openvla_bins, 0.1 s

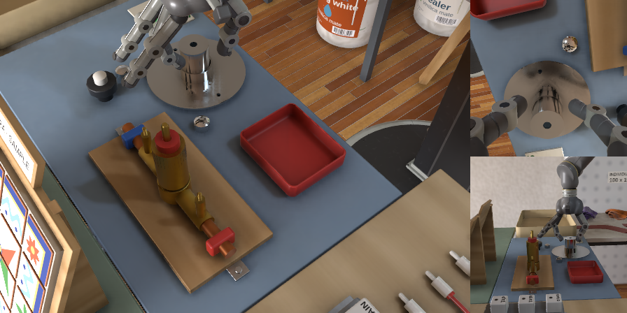R -54 -167 853, 0 59 80, -93 30 -22, 54, tips 0 -40 176, 30 122 159, 0 37 178, -30 121 161. Camera 1515, 0 -59 -80

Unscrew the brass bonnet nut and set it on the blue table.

127 137 115 128 143 149 94 128 128 128 128 128 128 128 128 128 128 128 128
